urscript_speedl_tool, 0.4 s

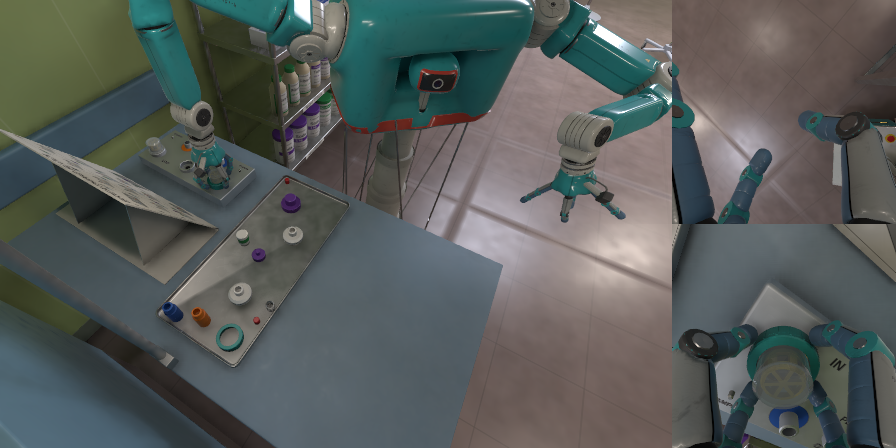R -315 667 641, 0 100 -1, -76 1 65, 58, tips 0 -37 123, 36 0 123, 0 35 123, -36 0 123. L 581 585 483, 33 92 -20, -59 4 -81, 36, tips 0 25 124, 96 0 108, 0 -24 123, -96 0 108. Base. Camera 1578, 3 81 59, 100 -3 0

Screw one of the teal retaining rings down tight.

speedl(in_tool([-0.001, -0.001, -0.001, 0.01, 0.00, -2.01]), a=5) # right
rq_move(127) # right
set_thumb([0.000, 0.000, 0.000]) # right
set_index([0.000, 0.000, 0.000]) # right
set_middle([0.000, 0.000, 0.000]) # right
set_ring([-0.003, 0.000, 0.000]) # right
speedl(in_tool([0.000, 0.000, 0.000, 0.00, 0.00, 0.00]), a=5) # left
rq_move(182) # left
set_thumb([0.000, 0.000, 0.000]) # left
set_index([0.000, 0.000, 0.000]) # left
set_middle([0.000, 0.000, 0.000]) # left
set_ring([0.000, 0.000, 0.000]) # left
set_base([0.000, 0.000, 0.000])
